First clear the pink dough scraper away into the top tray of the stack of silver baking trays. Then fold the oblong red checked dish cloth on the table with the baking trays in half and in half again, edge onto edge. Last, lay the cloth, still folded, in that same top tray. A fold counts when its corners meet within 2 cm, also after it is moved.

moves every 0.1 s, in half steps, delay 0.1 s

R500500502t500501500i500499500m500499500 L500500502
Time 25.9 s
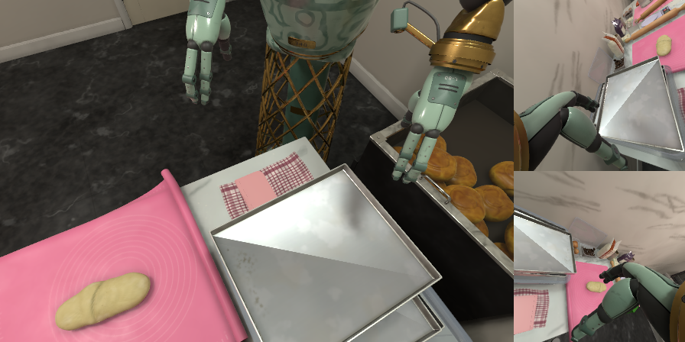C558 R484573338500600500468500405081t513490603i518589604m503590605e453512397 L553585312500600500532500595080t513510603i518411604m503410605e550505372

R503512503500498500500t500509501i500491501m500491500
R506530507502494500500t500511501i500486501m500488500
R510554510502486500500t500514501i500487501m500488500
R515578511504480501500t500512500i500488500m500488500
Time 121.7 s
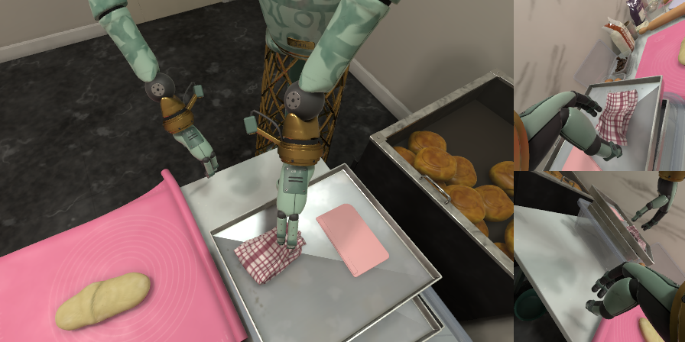C558 R470642342500600500562499422015t513526604i518553605m503553605e434556387 L511615297499600493506507600062t513498605i518424605m503423605e543530344

L505536503e504536481
L505534503e495532489
L503526503
L503518503
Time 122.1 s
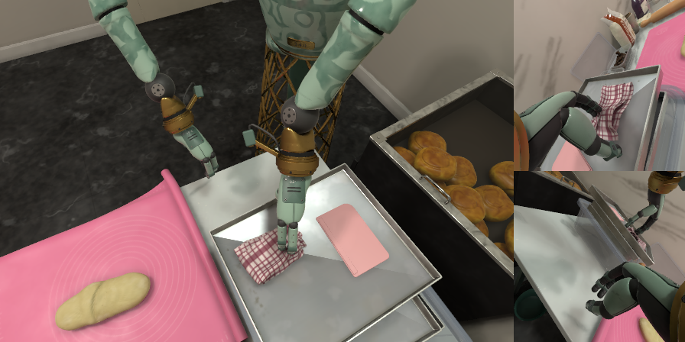C558 R470642342500600500562499422015t513526604i518553605m503553605e434556387 L511622297500600493503507600062t513498605i518424605m503423605e544536341

L503510503
L504506501
L504504501502500500500m500500501
hold
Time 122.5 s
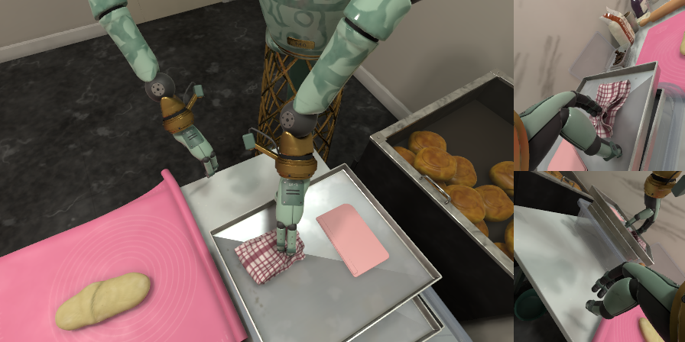C558 R470642342500600499562499422015t513526604i518553605m503553605e434556387 L511624297500600493503507600061t513498605i518424605m503424605e543539340

hold
hold
L504504501t500498500i500503500m500501500
L503504497t500494501i500506501m500502500
L503502497t500496500i500504500m500504500
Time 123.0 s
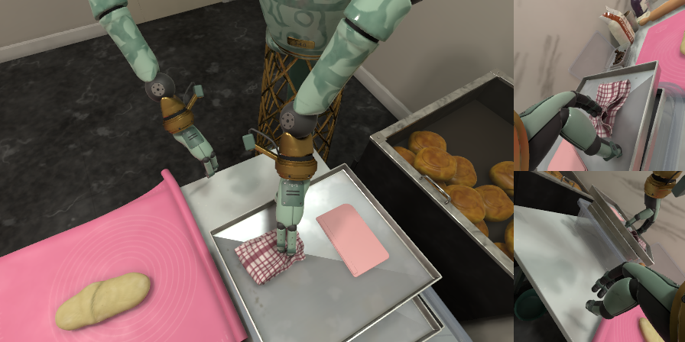C558 R470642342500600500562499422015t513526604i518553605m503553605e435556387 L511624296500600494503506600059t513497605i518425605m503425605e543539340

L503502497t500498500m500501500
L503502495t500496500i500504500m500501500
L503502497t500498499i500505500m500505500
L503502497t500497499
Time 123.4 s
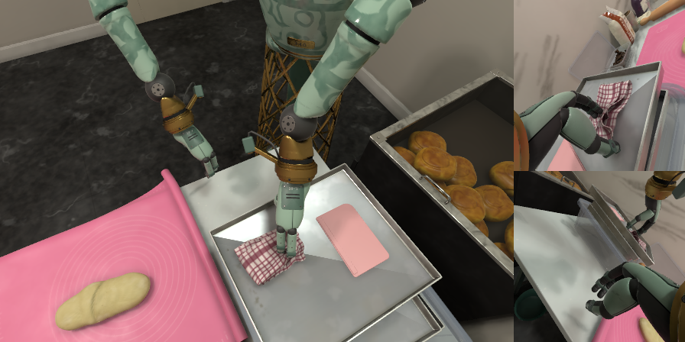C558 R470642342500600500562499422015t513526604i518553605m503553605e435556387 L511624295500600494503506600051t513492605i518430605m503428605e543539340

L503502497t500497500i500505500m500504501
L503502497t500495500m500505501
L504502499t500496500i500502500m500500501
L504502501t500492499i500505499m500502500
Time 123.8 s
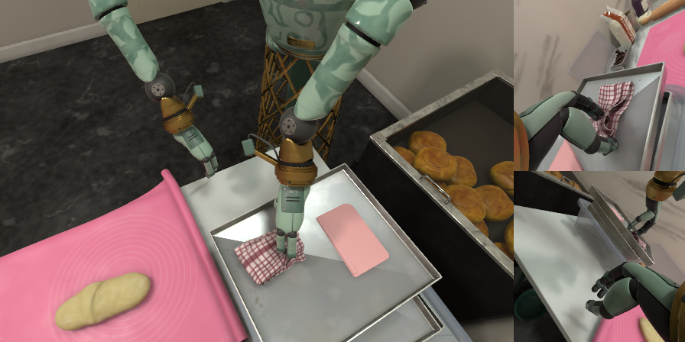C558 R470642342500600500562499422015t513526604i518553605m503553605e434556387 L511624294500600494503506600041t513488604i518435605m503434605e543540340

Lt500489498i500508499m500503499
Lt500489498m500504499
Lt500494500i500505500m500504500
Lt500499501i500502500
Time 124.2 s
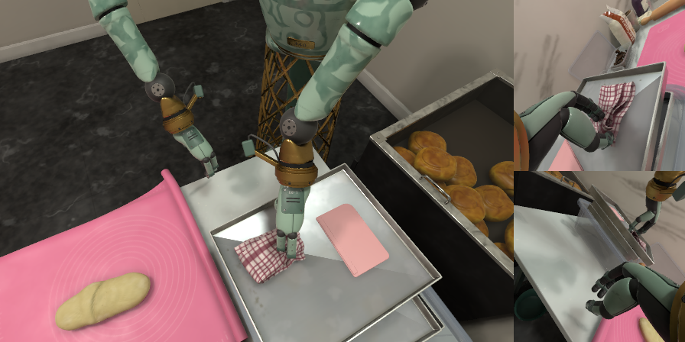C558 R470642342500600500562499422015t513526604i518553605m503553605e434556387 L511624293500600494503506600025t513477603i518442604m503437604e543540340

Lt500502501
Lm500502500
L503500505t500503501i500499501m500500501
L504498507t500504501i500497501
L504492509t500511501i500489501m500492501
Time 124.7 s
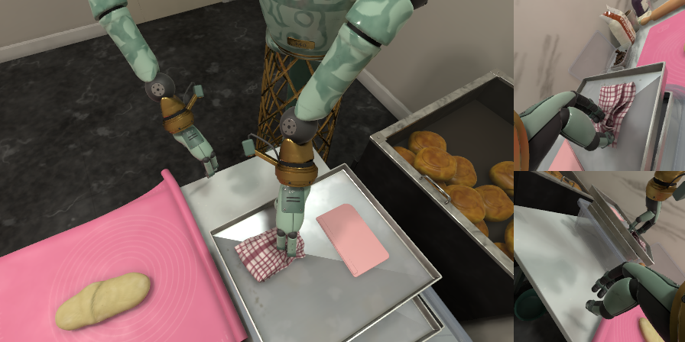C558 R470642342500600500562499422015t513526604i518553605m503553605e434556387 L511624294500600494503506600026t513480604i518442605m503439605e543540340

L504486509t500503500i500496500m500499500
L504476507t500509500i500490500m500492500
L504468507t500501500i500499500m500500499
L504464509t500509500i500491500m500492500
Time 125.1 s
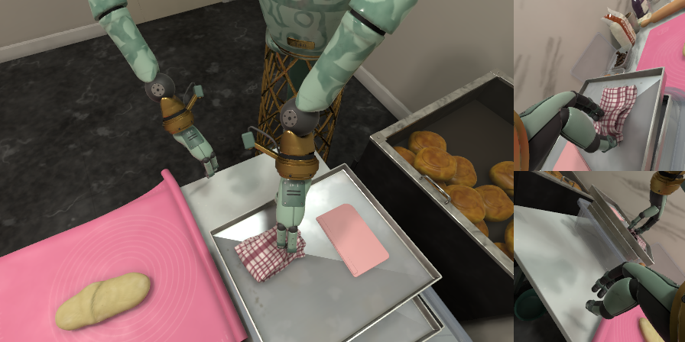C558 R470642342500600500562499422015t513526604i518553605m503553605e434556387 L511620295500600494503506600041t513487605i518433606m503433605e544537341

L504464509t500508499m500493500
L504476507t500507500i500493500
hold
hold
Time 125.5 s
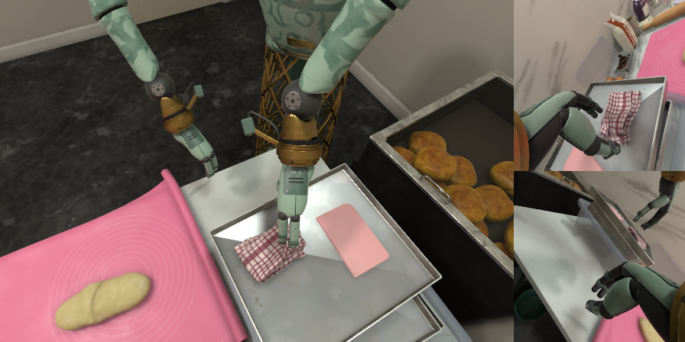C558 R470642342500600499562499422015t513526604i518553605m503553605e434556387 L511614296500600494503506600056t513495605i518426606m503426605e545531342

hold
L504500501500494502500t500504499i500497499m500496500
L506500501500488502500t500512499i500489499m500488500
L506500501500480500500t500513499i500491500m500487500
L508502500500472500500m500491500
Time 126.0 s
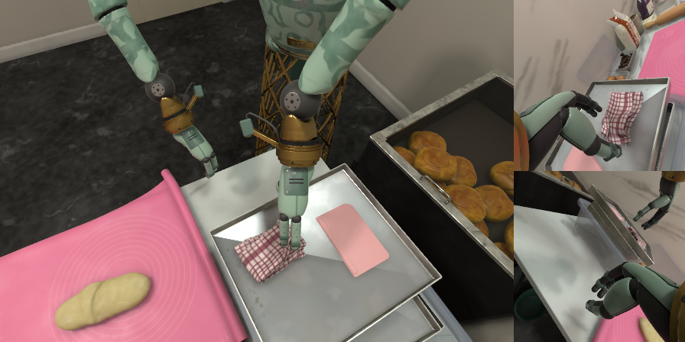C558 R470642342500600500562499422015t513526604i518553605m503553605e434556387 L512614296500600494499506600066t512500604i518421605m503421605e545531342

L508502500502468502500i500496500
L510502498502466502500
L510502498502466502500
L510502500502466500500
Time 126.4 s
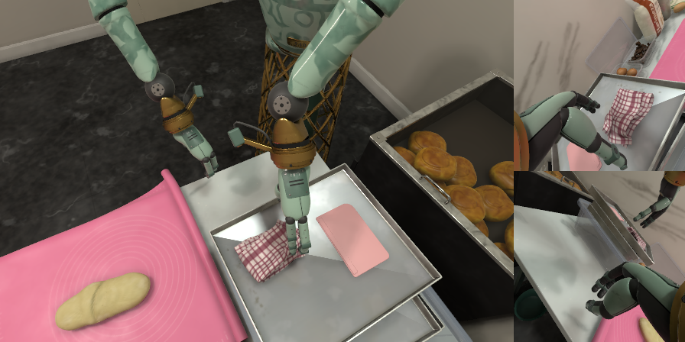C558 R470642342500600500562499422015t513526604i518553605m503553605e434556387 L513615295500600496476504597080t512509604i518413605m503412605e543534342

L510502500502466500500
L508500500500466502500
L508500500500468502500
L508502500502472500500
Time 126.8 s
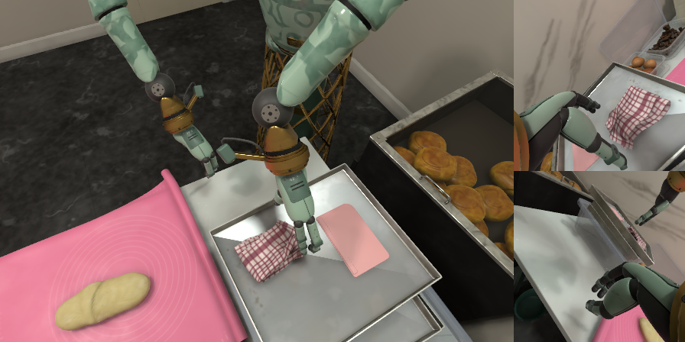C558 R470642342500600500562499422015t513526604i518553605m503553605e434556387 L514615295501600497449503586080t512509604i518414605m503412605e541539341

L508502500502478500500
L506500501500486502500
hold
L505500503500498500500
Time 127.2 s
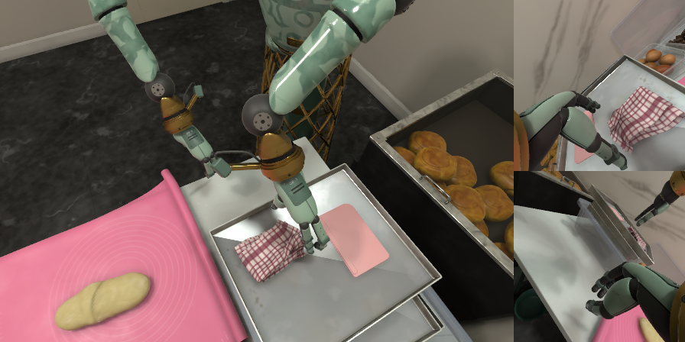C558 R470642342500600500562499422015t513526604i518553605m503553605e434556387 L515615294501600499437502578080t512509604i518414605m503412605e540542341

hold
hold
L503512503t500499501i500499500m500501500
L503526503500500502500
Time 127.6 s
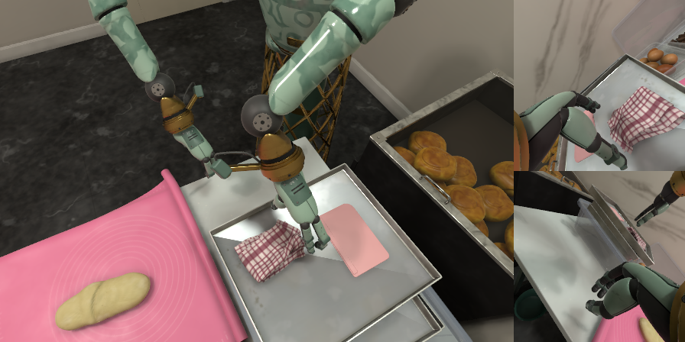C558 R470642342500600500562499422015t513526604i518553605m503553605e434556387 L515615294501600499437502577080t512509604i518414605m503412605e540542341

L505532503
L505532503
L503528503
L503520503
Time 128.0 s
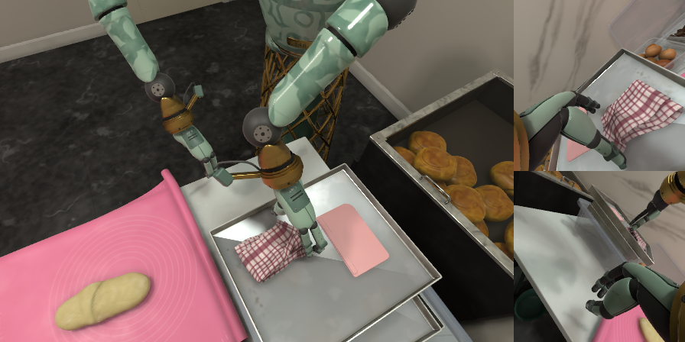C558 R470642342500600500562499422015t513526604i518553605m503553605e434556387 L515622294500600499437501577080t513508604i518413605m503413605e539547341

L505512505
L505506503t500497501i500503500m500503500
L506502501i500503501m500502500
Lt500498501i500503500m500503500
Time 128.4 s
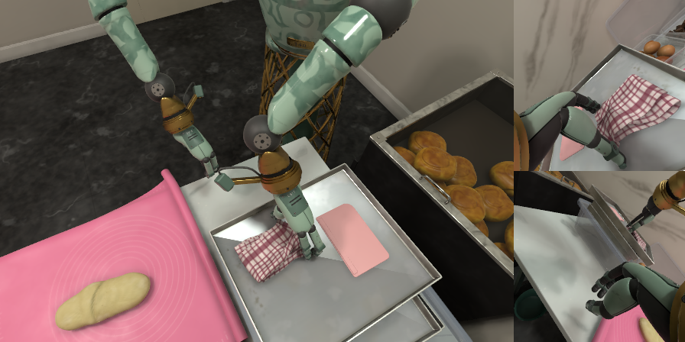C558 R470642342500600500562499422015t513526604i518553605m503553605e434556387 L515625294500600499437501577080t512508604i518414605m503414605e539550340

L508498498t500498500i500501500m500501500
L508498498t500495501i500504500m500502500
L508500498t500488502i500508501m500505500
L508500498t500488502i500508501m500505500
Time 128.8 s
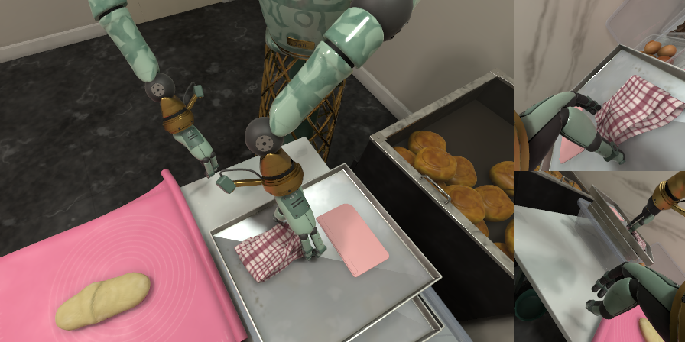C558 R470642342500600500562499422015t513526604i518553605m503553605e434556387 L516625293500600499437501577074t513503605i518418606m503416605e539550340

L508498500t501487501i500509501m500506500
L508500500t501489500i500507500
L508500498t501491499m500504500
Lt500493499i500504500m500503500
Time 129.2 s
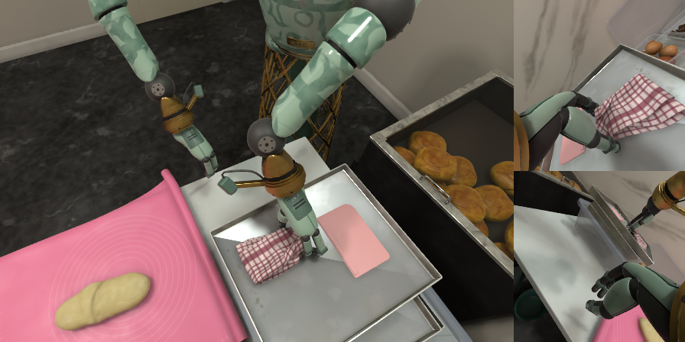C558 R470642342500600499562499422015t513526604i518553605m503553605e434556387 L516625293500600499437501577053t513491607i518428607m503423605e540550340

Lt500494498i500504499m500504500
Lt500494498i500505499m500505500
Lt500489497i500511498m500512499
Lt500493498m500511499
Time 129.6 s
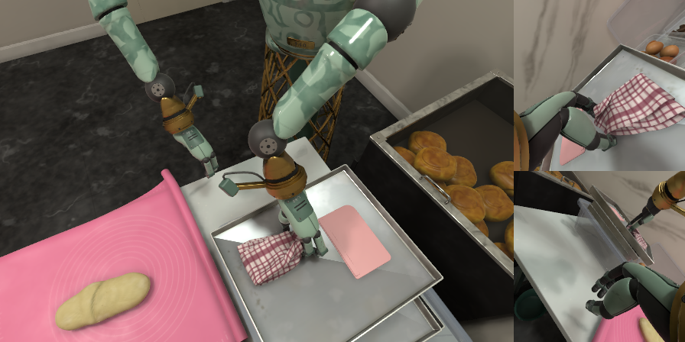C558 R470642342500600500562499422015t513526604i518553605m503553605e434556387 L517625292500600499437501577040t513483605i518434606m503427605e540550340

Lt500498499i500505499m500509499
Li500502500m500505500
Lt500502501
L505498503t500502501i500500501
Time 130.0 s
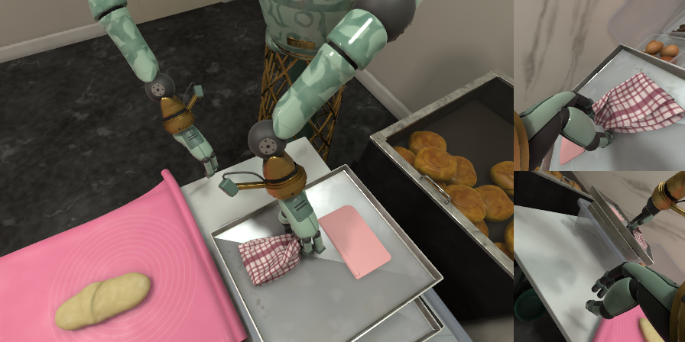C558 R470642342500600500562499422015t513526604i518553605m503553605e434556387 L517625292500600499437501577025t513478603i518442605m503439604e540550340

hold
Lm500502500
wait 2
L505498503
L506498501t500502501i500498500m500498501
L508500498t500505501i500495500m500495501
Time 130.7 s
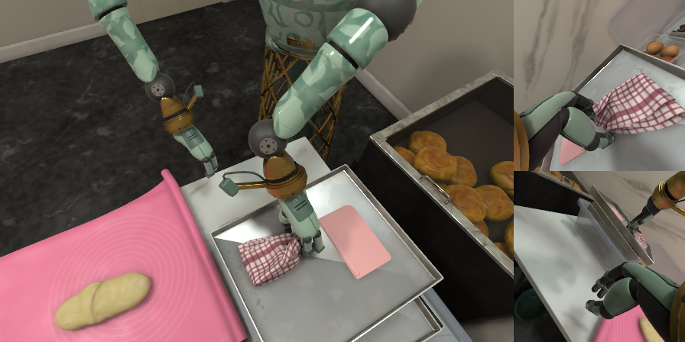C558 R470642342500600500562499422015t513526604i518553605m503553605e434556387 L517625292500600499437501577025t513480604i518442606m504442605e540550340

L508500498t500504500
L508500498t500506500i500494500m500494500
L508500500t500502500i500498500m500498500
L508498500t500506500i500494500m500494500
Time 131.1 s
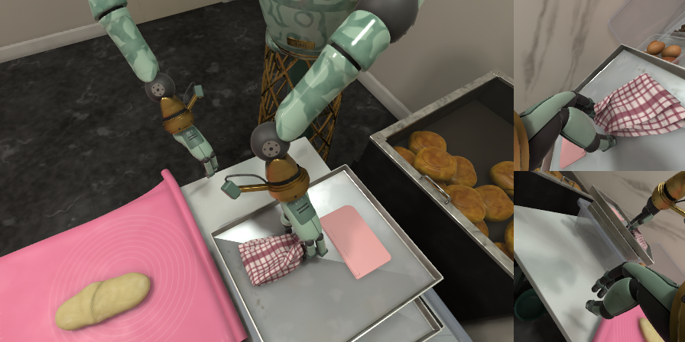C558 R470642342500600500562499422015t513526604i518553605m503553605e434556387 L518625291500600499437501577038t513486605i518435606m503435605e540550339

L508498498t500503500i500498500m500498500
L508500498t500507500i500494500m500494500
L508500498t500503500i500498500m500497500
L508498498t500506500i500494500m500494500
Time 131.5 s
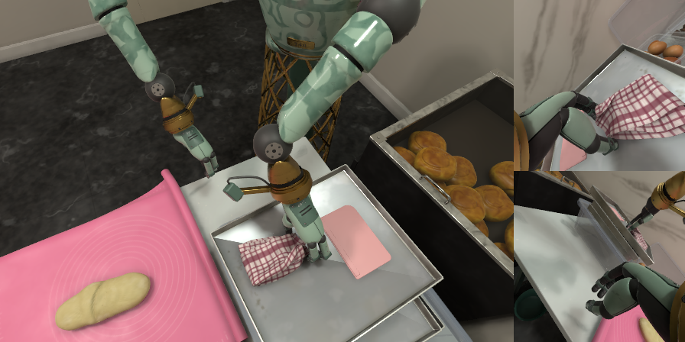C558 R470642342500600500562499422015t513526604i518553605m503553605e434556387 L519625290500600499437501577048t513491605i518430606m503430605e541550339

L508498500t500503500i500496500m500496500
L508500500t500506500i500494500m500494500
L508500498
Lt500506500i500495500m500495500
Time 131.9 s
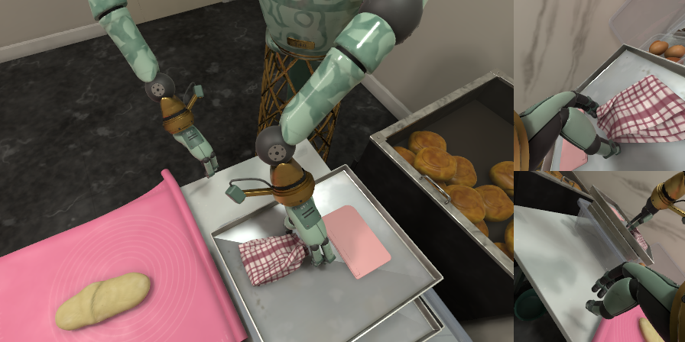C558 R470642342500600500562499422015t513526604i518553605m503553605e434556387 L519625289500600499437501577058t513496605i518425606m503425605e541550338

L506498501t500505500i500495500m500495500
L508498498t500505500i500495500m500495500
L508498498t500505500i500495500m500495500
L506498501t500504500i500496500m500496500
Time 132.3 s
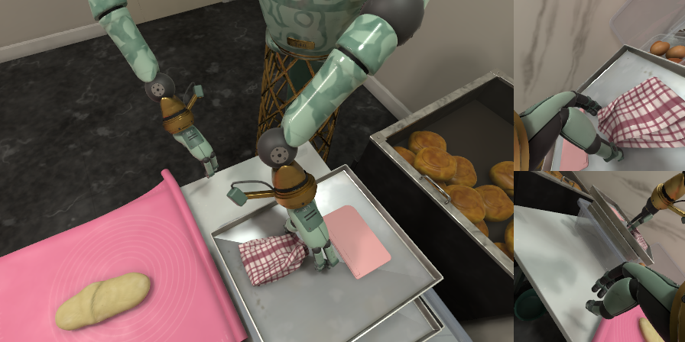C558 R470642342500600500562499422015t513526604i518553605m503553605e434556387 L520625288500600499437501577070t512502605i518419606m503419606e542550338

L505492503t500505499i500496499m500495499
L505482505
L505472505i500498500m500497500
L503458503i500498500
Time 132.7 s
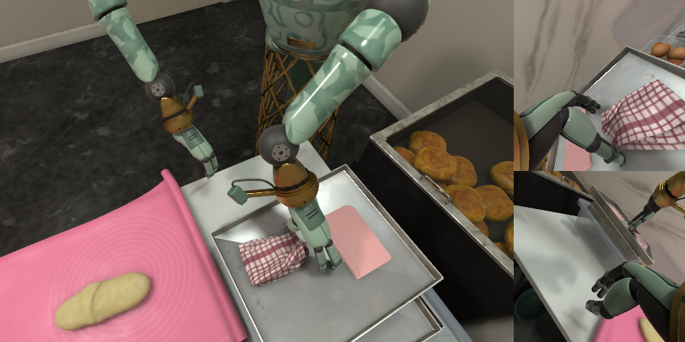C558 R470642342500600500562499422015t513526604i518553605m503553605e434556387 L520622288500600499437501577080t512507604i518415605m503414605e542549338

L503450503
L505466503
L505488503
L505498503
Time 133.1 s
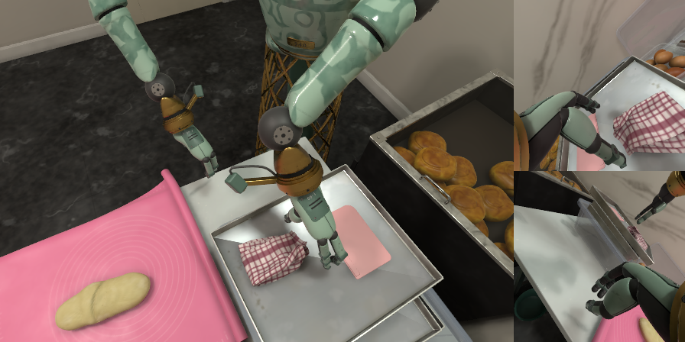C558 R470642342500600499562499422015t513526604i518553605m503553605e434556387 L520614288500600499437501577080t512508604i518413605m503413605e544543338

hold
R504498499
R506492492
R512482481
R519470465
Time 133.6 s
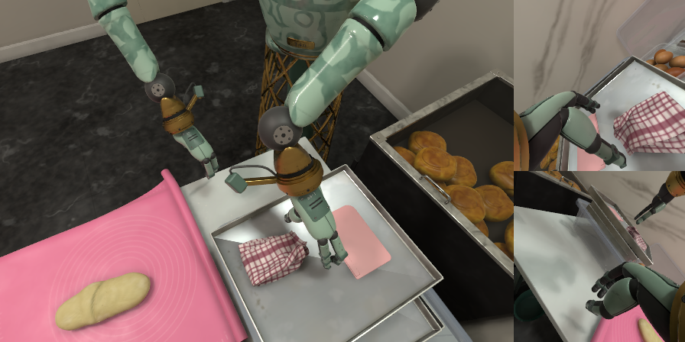C558 R471641340500600499562499422015t513526604i518553605m503553605e435555387 L520614288500600499437501577080t512508604i518413605m503413605e544542338

R523460449
R526458445
R525458449
R520468463
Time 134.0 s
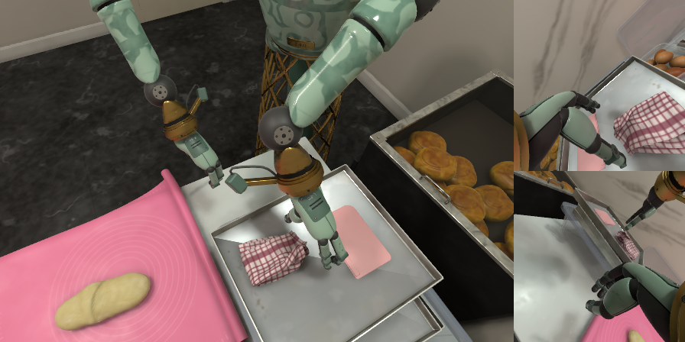C558 R475633329500600500562500422015t513526604i518553605m503553605e442548378 L520614288500600499437501577080t512508604i518413605m503413605e544543338

R513478476500500500500
R506490490
hold
hold
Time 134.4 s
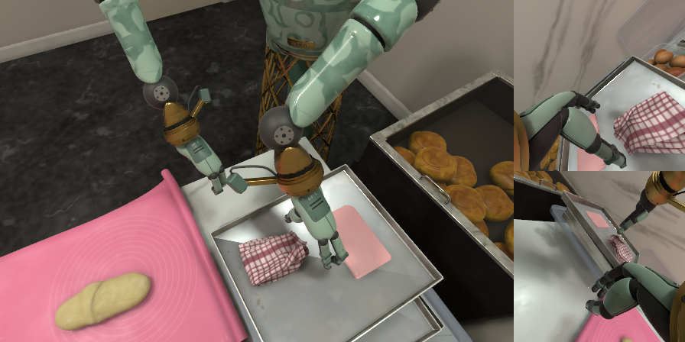C558 R477629324500600500562500422015t513526604i518553605m503553605e448543374 L520614288500600499437501577080t512508604i518413605m503413605e544542338

hold
hold
L505480503
L506458507
